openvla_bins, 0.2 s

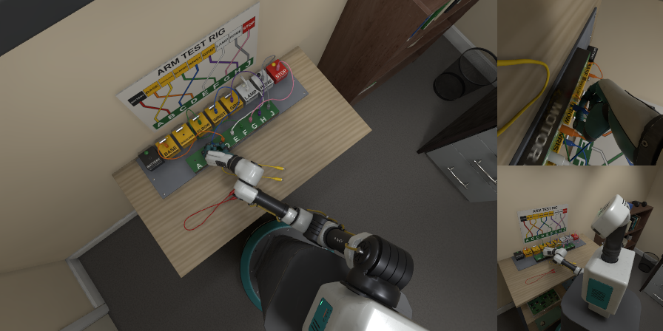R -141 -86 1070, -27 -77 57, -95 30 -5, 1, tips 17 35 106, 18 56 108, 7 45 63, -10 43 56, -22 42 51. Base. Camera 1096, 1 -19 -98

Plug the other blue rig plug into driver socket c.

128 129 129 128 124 129 0 128 128 128 128 128 128 128 128 128 128 128 128 128 128 128 128 128 128
